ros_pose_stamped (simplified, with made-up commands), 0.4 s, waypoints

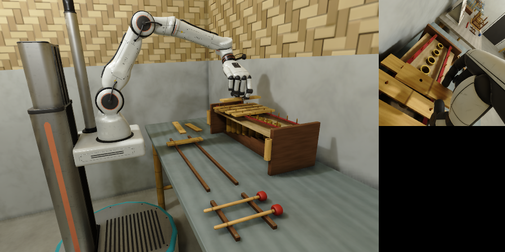R 663 -108 240, -1 1 -100, 3 -100 -1, 19, tips 24 39 155, 25 94 156, 9 64 89, -14 61 80, -31 59 72. Base. Camera 111 -1031 434, 28 91 -29, 95 -31 -4
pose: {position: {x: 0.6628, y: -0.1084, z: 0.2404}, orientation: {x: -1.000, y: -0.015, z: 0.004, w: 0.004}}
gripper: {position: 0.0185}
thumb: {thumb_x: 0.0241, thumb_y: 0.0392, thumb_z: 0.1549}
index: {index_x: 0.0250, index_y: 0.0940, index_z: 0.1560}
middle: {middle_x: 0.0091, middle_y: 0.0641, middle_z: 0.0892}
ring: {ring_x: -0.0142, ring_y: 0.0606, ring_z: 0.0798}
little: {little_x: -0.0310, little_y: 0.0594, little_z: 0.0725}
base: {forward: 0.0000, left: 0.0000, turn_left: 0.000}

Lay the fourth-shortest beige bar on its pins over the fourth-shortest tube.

pose: {position: {x: 0.7063, y: -0.1844, z: 0.2288}, orientation: {x: -1.000, y: -0.004, z: 0.003, w: 0.001}}
gripper: {position: 0.0034}
thumb: {thumb_x: 0.0261, thumb_y: 0.0612, thumb_z: 0.1459}
index: {index_x: 0.0282, index_y: 0.0739, index_z: 0.1467}
middle: {middle_x: 0.0092, middle_y: 0.0641, middle_z: 0.0891}
ring: {ring_x: -0.0146, ring_y: 0.0608, ring_z: 0.0798}
little: {little_x: -0.0302, little_y: 0.0590, little_z: 0.0730}
base: {forward: 0.0001, left: -0.0002, turn_left: 0.000}
